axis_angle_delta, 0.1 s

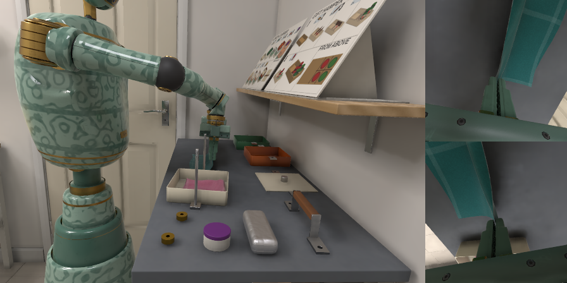R 476 14 65, -4 -20 -98, 100 8 -6, 2. L 461 241 63, -5 -1 -100, -100 -8 5, 2. Base. Camera 511 -920 335, -4 97 -22, 100 5 4

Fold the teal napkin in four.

right position: 1.9 0.1 -2.5; rotation: -0.96 -0.26 -0.03 0.1; gripper: 0.5
left position: 1.8 0.2 -2.3; rotation: 0.09 -1.00 0.00 0.2; gripper: 0.0
base: 0.0 0.0 0.0
